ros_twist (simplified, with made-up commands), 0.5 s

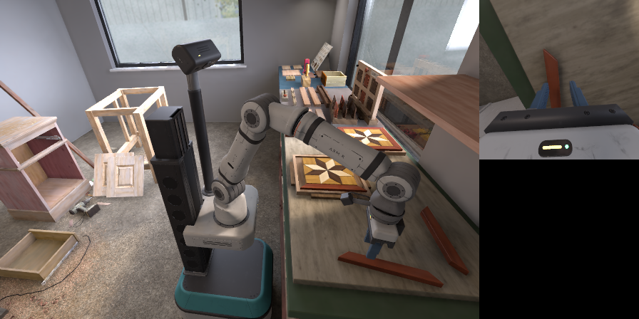R 509 -294 81, -1 1 -100, 19 98 1, 41. Base. Camera 247 -730 630, -15 83 -54, 99 14 -5

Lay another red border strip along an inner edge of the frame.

twist: {linear: {x: 0.005, y: -0.020, z: -0.005}, angular: {x: 0.00, y: 0.00, z: -0.02}}
gripper: {position: 0.041}
cmd_vel: {linear: {x: 0.000, y: 0.000}, angular: {z: 0.000}}
